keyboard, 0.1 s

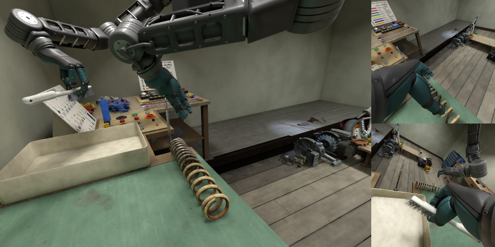R -359 79 576, 0 100 0, 99 0 -16, 12, tips 16 33 124, 24 59 125, 6 59 125, -10 43 56. L -11 142 478, 41 88 -23, -13 -19 -97, 85, tips 15 3 124, 21 -97 125, 4 -97 125, -12 -98 122. Base. Camera 1182, -2 35 94, 100 7 0

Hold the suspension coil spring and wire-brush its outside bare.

R> x12 L> a1 f13 w7 e7 l2
